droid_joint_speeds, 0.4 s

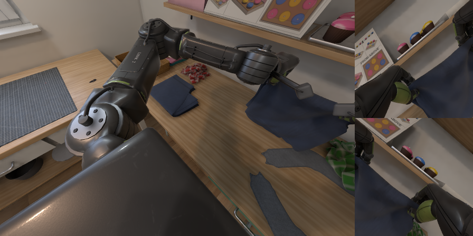R joints 79 41 -67 120 26 -79 67, 562 -116 1157, 53 7 -84, 84 9 54, 2, tips 18 37 124, 22 55 127, 2 53 127, -13 48 122, -27 49 110. L joints 99 40 -91 119 30 -73 82, 562 80 1157, 53 -6 -85, -84 11 -53, 4, tips 17 -40 124, 19 -61 126, 4 -58 126, -12 -51 121, -27 -53 109. Torso joints 461. Base. Head 49 54. Camera 73 47 1420, 38 44 -81, 75 -66 -1

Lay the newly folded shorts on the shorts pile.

[-0.01, 0.03, 0.01, 0.01, 0.01, 0.02, 0.00, 1.00, 0.000, 0.000, 0.000, 0.000, 0.000, 0.000, 0.000, 0.000, 0.000, 0.000, 0.000, 0.000, 0.000, 0.000, 0.000, 0.00, -0.03, 0.00, -0.01, 0.00, -0.02, 0.00, 1.00, 0.000, 0.000, 0.000, 0.000, 0.000, 0.000, 0.000, 0.000, 0.000, 0.000, 0.000, 0.000, 0.000, 0.000, 0.000, 0.000, -0.013, 0.218, 0.117, 0.00, 0.00]
